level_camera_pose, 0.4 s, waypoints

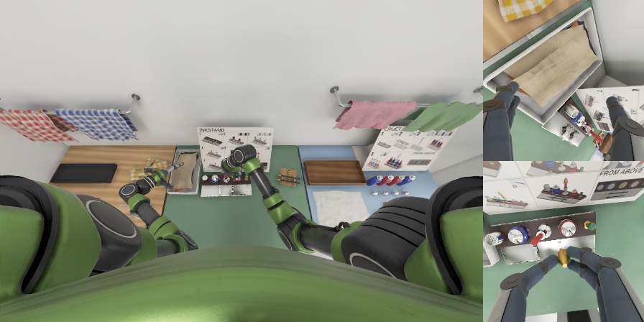R -46 804 329, 5 100 0, 100 -5 0, 12, tips 0 -16 145, 12 13 146, -12 12 147. L -367 832 340, 32 83 46, 53 -56 64, 126, tips 0 75 145, 12 -74 147, -12 -74 147. Base. Head 0 63. Camera 959, 0 89 46, 100 0 0
R488701332505600500600495500012t500500500i500500500m500500500 L408708335532583546553444564126t500500500i500500500m500500500 B500500500 E500500

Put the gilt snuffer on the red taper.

R477701338504600500600496500000t500504499i500496499m500497498 Li500501500
